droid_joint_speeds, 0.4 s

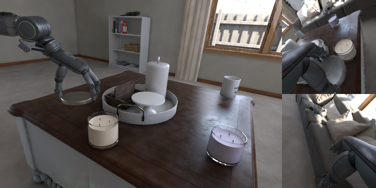R joints 10 46 117 39 -83 22, 567 -451 798, 0 0 -100, 100 0 0, 114, tips 18 -13 147, 25 124 148, 5 125 149, -15 125 145, -33 123 122. L joints -33 41 126 31 -50 8, 306 443 629, 0 0 -100, -99 13 0, 103, tips 18 3 148, 25 -117 149, 4 -118 149, -15 -112 145, -32 -109 129. Torso joints 651. Camera 391 -140 871, 24 90 -38, 97 -23 6

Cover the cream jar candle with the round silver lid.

[0.00, 0.00, 0.00, 0.00, 0.00, 0.00, 0.00, 0.000, 0.000, 0.000, 0.000, 0.000, 0.000, 0.000, 0.000, 0.000, 0.000, 0.000, 0.000, 0.000, 0.000, 0.000, 0.42, -0.53, 0.03, -0.22, -0.58, -0.27, 0.23, 0.000, 0.000, 0.000, 0.000, 0.000, 0.000, 0.000, 0.000, 0.000, 0.000, 0.000, 0.000, 0.000, 0.000, 0.000, 0.000]
